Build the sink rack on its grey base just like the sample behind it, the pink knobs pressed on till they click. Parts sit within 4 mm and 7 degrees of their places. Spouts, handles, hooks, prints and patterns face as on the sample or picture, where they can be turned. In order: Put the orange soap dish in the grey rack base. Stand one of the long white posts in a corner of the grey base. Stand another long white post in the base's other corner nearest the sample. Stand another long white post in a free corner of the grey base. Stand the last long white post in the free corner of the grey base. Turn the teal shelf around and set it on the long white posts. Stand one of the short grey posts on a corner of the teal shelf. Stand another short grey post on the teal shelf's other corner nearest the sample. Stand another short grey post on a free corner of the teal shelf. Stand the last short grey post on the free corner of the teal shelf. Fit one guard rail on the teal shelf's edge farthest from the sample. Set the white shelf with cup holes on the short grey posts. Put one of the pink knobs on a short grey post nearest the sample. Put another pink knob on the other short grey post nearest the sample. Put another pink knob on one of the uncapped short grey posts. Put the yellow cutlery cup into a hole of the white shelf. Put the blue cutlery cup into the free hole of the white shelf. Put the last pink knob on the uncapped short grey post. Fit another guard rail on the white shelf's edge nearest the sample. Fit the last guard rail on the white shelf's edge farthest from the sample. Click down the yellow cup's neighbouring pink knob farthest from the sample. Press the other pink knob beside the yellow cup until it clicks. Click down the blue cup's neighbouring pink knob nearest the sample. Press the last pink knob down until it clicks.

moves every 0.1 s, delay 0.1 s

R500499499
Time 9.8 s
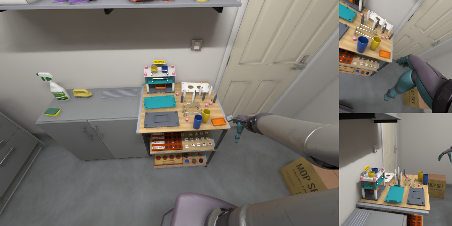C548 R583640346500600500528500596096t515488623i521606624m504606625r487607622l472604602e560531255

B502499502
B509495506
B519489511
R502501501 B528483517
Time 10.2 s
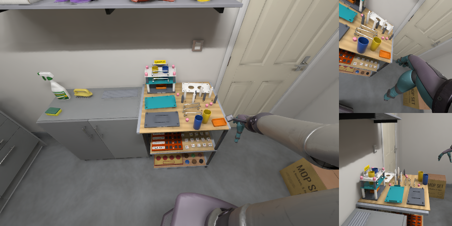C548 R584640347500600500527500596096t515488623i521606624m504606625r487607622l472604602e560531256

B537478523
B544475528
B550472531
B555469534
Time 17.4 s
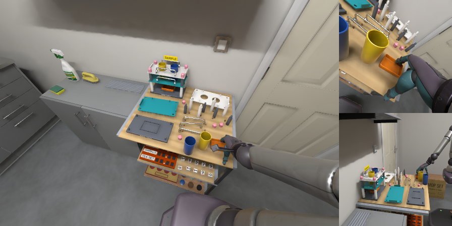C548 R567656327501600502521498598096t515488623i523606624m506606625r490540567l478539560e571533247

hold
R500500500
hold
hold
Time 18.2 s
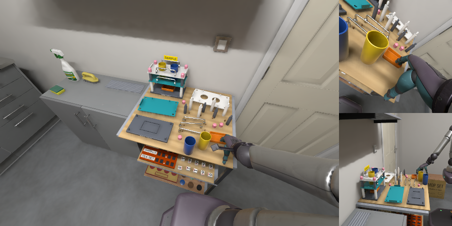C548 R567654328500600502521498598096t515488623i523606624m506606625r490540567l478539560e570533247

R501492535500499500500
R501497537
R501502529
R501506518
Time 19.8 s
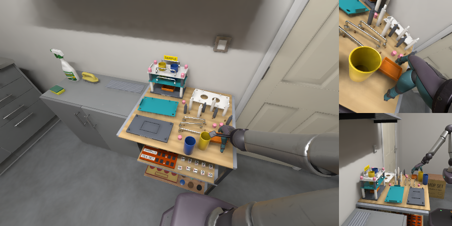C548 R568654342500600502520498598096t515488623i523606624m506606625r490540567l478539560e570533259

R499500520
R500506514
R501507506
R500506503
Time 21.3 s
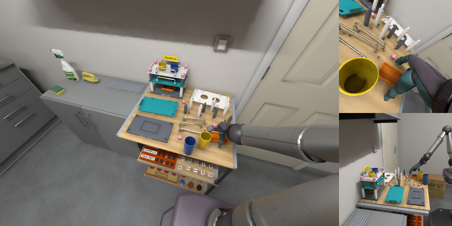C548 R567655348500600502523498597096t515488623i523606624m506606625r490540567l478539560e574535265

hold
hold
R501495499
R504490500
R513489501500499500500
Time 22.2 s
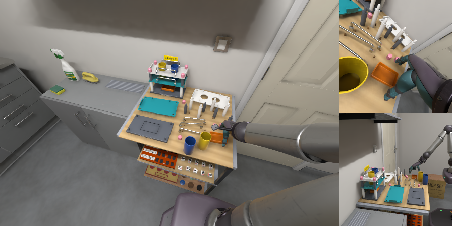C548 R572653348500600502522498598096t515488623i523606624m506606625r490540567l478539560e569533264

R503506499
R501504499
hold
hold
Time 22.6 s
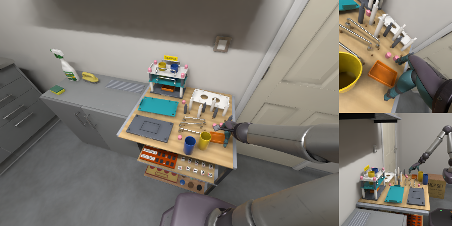C548 R574655349500600502522498598096t515488623i523606624m506606625r490540567l478539560e573535264

R500500499
hold
hold
R499496499
R497491500
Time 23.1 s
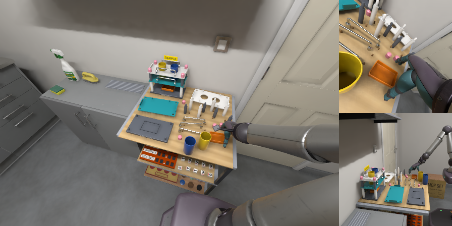C548 R574655349500600502522498598096t515488623i523606624m506606625r490540567l478539560e574535265

R489490502500499500500
R482493504
R483500504
R488505502
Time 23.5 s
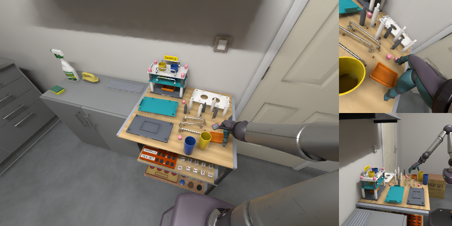C548 R571653349500600502521498598096t515488623i523606624m506606625r490540567l478539560e569533265

R495507501
R498506500
hold
hold
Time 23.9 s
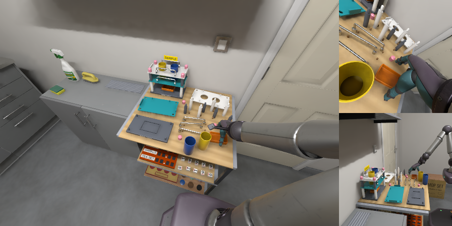C548 R568655350500600501521499598096t515488623i523606624m506606625r490540567l478539560e571535266

hold
hold
hold
R499507499t500511501i500485501m500488500
R499513500
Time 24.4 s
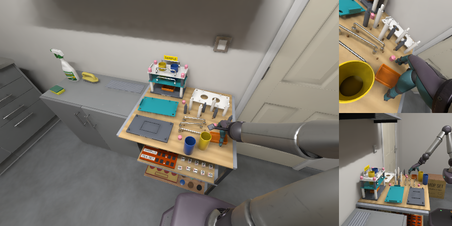C548 R568655350500600501521499598096t515488623i523606624m506606625r490540567l478539560e572535267

R499516500t500514501i500488500m500488500
R500514500501500500500t500512500i501489500m500488500
R500509500t500512500i501495500m500488500
R500505499t500504500i500496500m500495500
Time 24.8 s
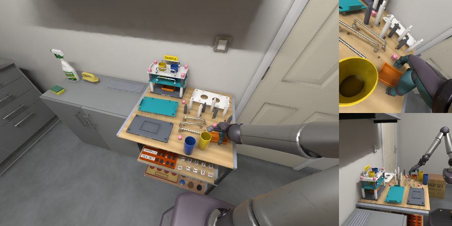C548 R568659350500600501521499598070t515504625i524587626m506590625r490540567l478539560e579538269

Rt500504500i500497500m500496500
Rt500510499i499494499m500495499r500501498l501500499
Rt501525497i499488499m500488498r500500497l501500497
R500498499t503535493i499483498m500484496r500500497
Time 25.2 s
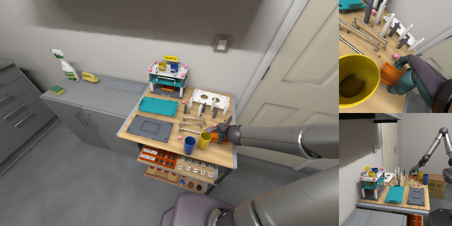C548 R568661350500600502521498598057t515511624i524582625m506583625r490540566l478539560e582540270

R500492499t502526496i499487499m500487498r500500497l501500497
R500486499t501518497i499491499m500492498r500500497
R500479499t501512499i499494500m500494499r500500497l501501497
R500474499t501508499i500496500m500496499r500500497e457481486
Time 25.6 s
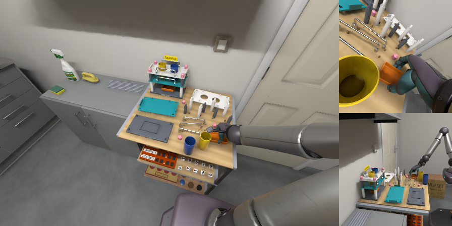C548 R568659350500600502521498598054t515512625i524582625m506582625r490540562l479539556e579538269

R500471500t501505500i500497500m500498500r500500497l500500498e457482483
R500469500t500502500i500498500m500499500r500501498l500501498e467486479
R500464500t500501500i500499500l500501499
R500460500500501500500t500503500i500498500r500502500l500501500
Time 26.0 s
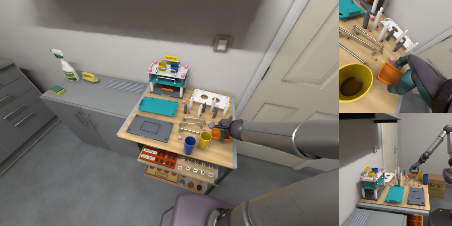C548 R568651350501600502521498598057t515511625i524582625m506583625r490540559l479540553e567533264

R500456499t500508500i500497500m500497500
R492451500t500512499i499495500m500495499r499501499
R478448502i499494500r499501498l500501499
R461455505500501500500t501512499i499492500m499493499e482495480
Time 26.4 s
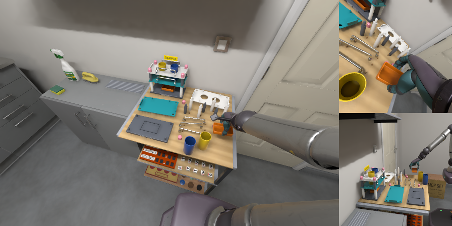C548 R568638351501600502522498597056t515511625i524582626m507582625r490542558l479541553e566531253

R444472508t501510499i500493499r500501498l500501498e476495497
R437489510t501509499i500495499m500495499e479496512
R439502510500501501500t500507499m500496499e490499521
R444507509t500506500i500497500m500498500r500500501l501499501e503502528
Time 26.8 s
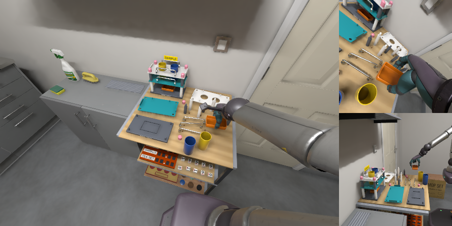C548 R554627353501600502523498597055t515511624i524581625m506581625r490543556l478542551e560530250

R445511509500502501500t500505500i500498500r500499502l501499502e515506536
R442513510t500504500m500499500r500499503l501499503e517509546
R436515511t500505500m500498500r500499503l500499503
R431516512501501500500t500507500i500497500m500497500
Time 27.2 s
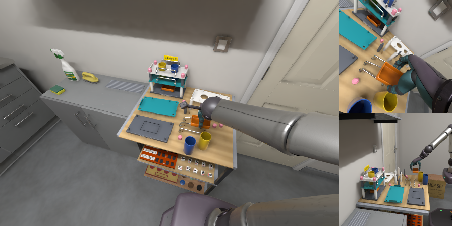C548 R537630356500600501525499597057t515510624i524582625m506582625r490542558l479541553e563531260

R427516512501502500500t500508500i500496500r500501500l501500500
R426517512m500496499r500501499l501500499
R425517512500502500500r500501498
R425517512l500500499
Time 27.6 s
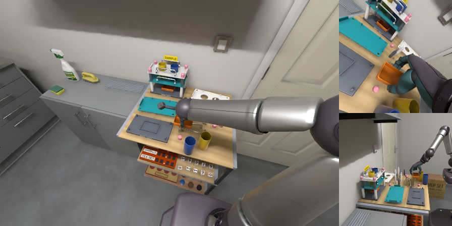C548 R515635361500600502527498596056t515511625i524582625m506582626r490542560l479541554e563536280

R425518511500501500500
R425518511501501500500
R429521510501501500500
R435525510
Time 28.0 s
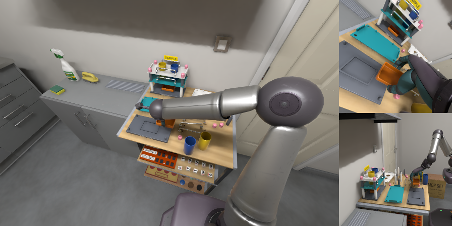C548 R492641365501600501528498596056t515511625i524581625m506582625r490542558l479541553e554545299

R447528508500501500500
R464526505
R480520502
R492514500
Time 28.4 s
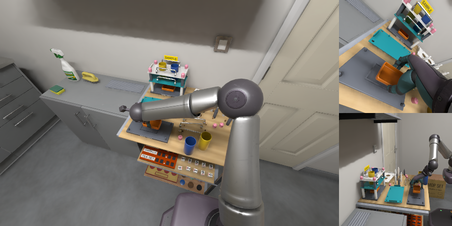C549 R474649362501600501528499596056t515511625i524581625m506582625r490542558l479540553e541556306

R498508499
hold
hold
Rt501508500i499496500l500501499
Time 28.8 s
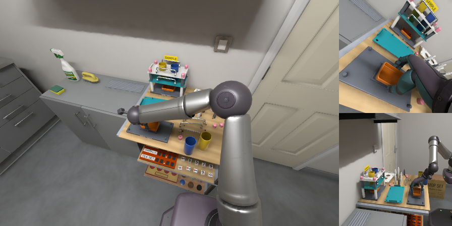C548 R472653368501600501529498596056t515511625i524581625m506582625r490542558l479540553e538558314

hold
hold
Rt501509499r500500499
Rt501510499i500495500
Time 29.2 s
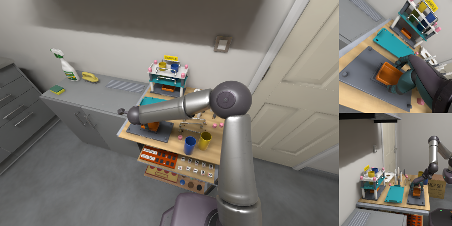C548 R472653369501600502529498596056t515511625i524581626m506582625r490542558l478541552e538558314

Rm500496499r500501498l500500499
R501498499
Rt500507500i500496500m500497500
Rt500506500r500499501l501500501
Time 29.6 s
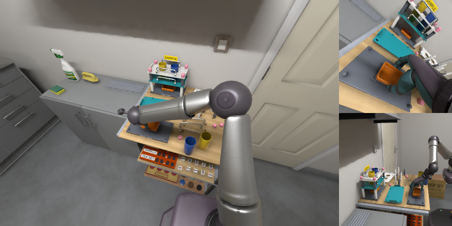C548 R472653369501600502529498596056t516511625i524582626m506582625r490543556l478541551e538558314

Rt500505500i500497500r500499502
Rt500507499i499496499l501499502
Rt500509499m500496499
Rl500500499
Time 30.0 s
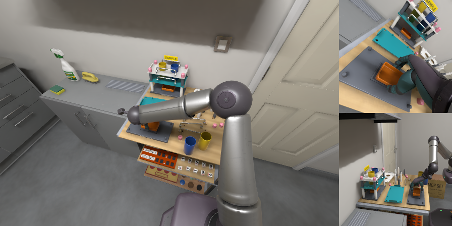C548 R472653369501600502529498596056t515510625i524581626m506582626r490542558l479541553e538558314

R500501500501500501500t501507500i500496500m500497499r499500499l500501499
R500504501501500502500t500506500i500497500
R500507501t500505500m500498500r500500501l500500501
R500508501501500502500l500499502
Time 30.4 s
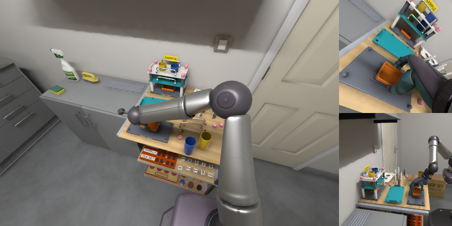C548 R472653369500600502529498596056t515510624i524582625m506582625r490542557l478541552e538558314

R500508500t500508500m500497500
R500508499i500496500l501500500
Rr500500499
hold
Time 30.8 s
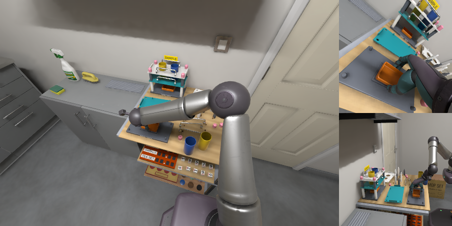C548 R471656369499600503529498596056t515511625i524582625m506582626r490542559l478541554e538559315

Rl500500499
R501500499m499496499
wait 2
R501499499t500504500i500498500m500498500
Rt500501500i500499500m501500500
Rt500498500i500502500m500502500
R501498499t500496500i500504500m500504500
Rt500492500i500509500m500508500r500499502l500500501
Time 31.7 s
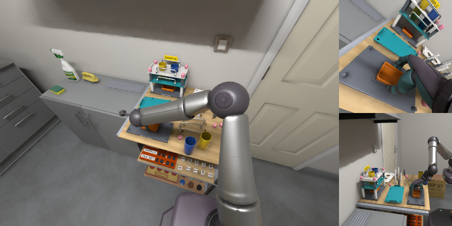C548 R471657369498600503529498596058t515510625i524583625m506583625r490542558l478541552e538559315

R501496499t500494500i500507500r500500503l500500503
R501490499r500500504l500499503
R504484501r500500504l500500503
R515477508r500500502l500500502
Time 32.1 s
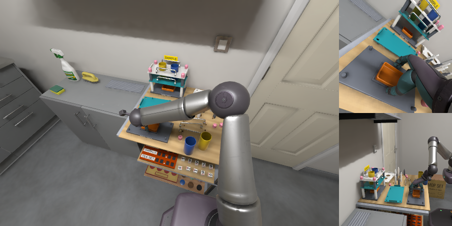C548 R471656369498600503529498596073t515503625i524591626m506590625r490542561l478540555e538559315

R529474516r500500502l500500502
R543474524r500500502
R552476530l500500501
R557478533500500499500r500499501l501500501
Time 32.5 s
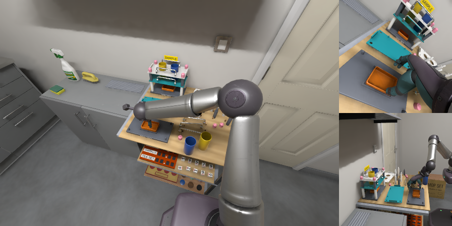C549 R479649368498600503528498596073t515502625i524591626m506591625r490541564l478540558e545555306

R559480535r500499501
R560481535
R561481535l500499501
R561480535501500499500
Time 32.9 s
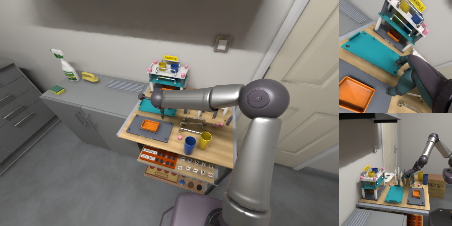C548 R496643384499600502529498596073t515502625i524591626m506591625r490541566l479540558e555552308

R561480535
R561481535
R560482535501500499500
R558485534
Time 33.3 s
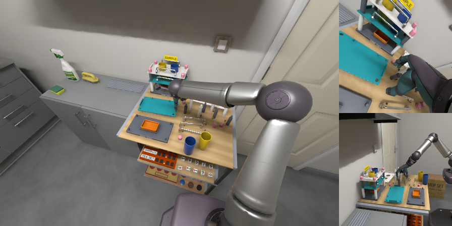C548 R515637396500600503529497596073t515502625i524591626m506591625r490540566l478539559e565552305

R553488531
R541494523
R528499515
R515503507
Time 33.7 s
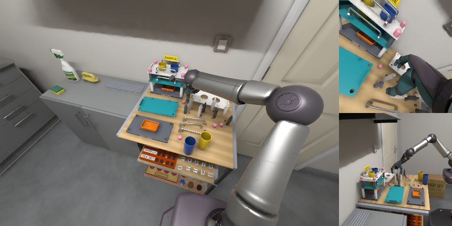C548 R531633406500600503529497596073t515502625i524591626m506591625r490540566l478539559e572555305

R507505503
hold
hold
hold
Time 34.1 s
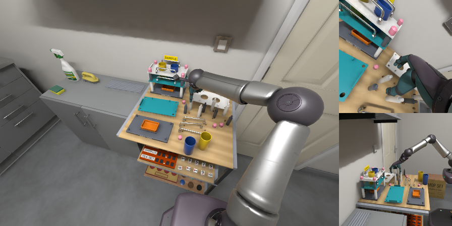C548 R535634408501600503529497596073t515502625i524591626m506591625r490540566l478539559e573557306

hold
R501507499t500504500i500495500m500494500
R501515499500501499500t500510500i500488500m500488500
R501523499t500510500i500488500m500488500
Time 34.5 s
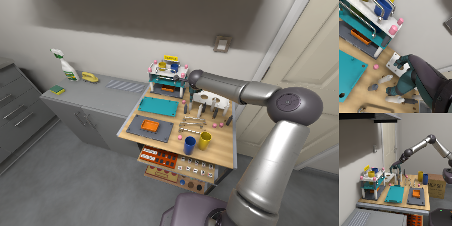C548 R535636408501600504529496596068t515505625i524588626m506587625r490540566l478539559e573557306

R501525499t500510500i500488500m500488500
R501523499t500510500i500488500m500488500
R501518499t500509500i500487500m500488500
R501511499t500510500i500487500m500487500
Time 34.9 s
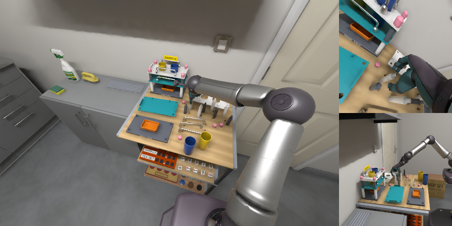C548 R535643408502600503530496595038t515518625i524571626m506571626r490540566l478539559e573559309

Rt500511500i500488500m500488500
Rt500512500i499493500m500494500
R500498499t500507499i499498499m500499499
R500493499t501511496i498493497m500493497r500500499l501500499
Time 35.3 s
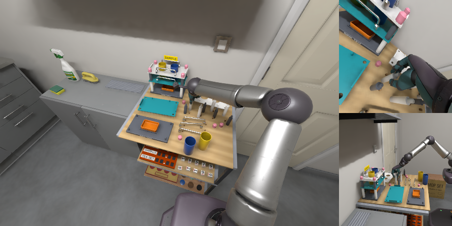C548 R535645408502600503530496595014t515529625i524559626m506559626r490540566l478539559e573560310

R500485499t503525490i497484494m499485493r500500497l501500497
R501472499t505537481i496478490m498480489
R501460498t505538480i496479490r500500497l501500497
R498447498t505539480i495479490m498480489r500500497
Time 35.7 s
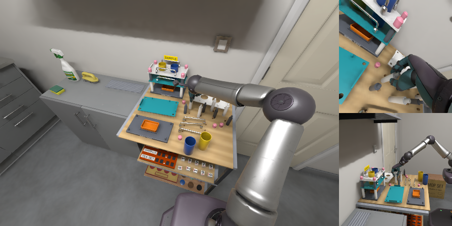C548 R535641408502600503530496595010t515531624i526556625m508557625r490540563l479539557e573559309

R491440496t505537482i492482492l500500498
R475445493t506533485i493483493m497480490r500500497l500500498
R458456490t506531487m500483491l500500498
R443474487t504529488m501486493r500501497l500501498
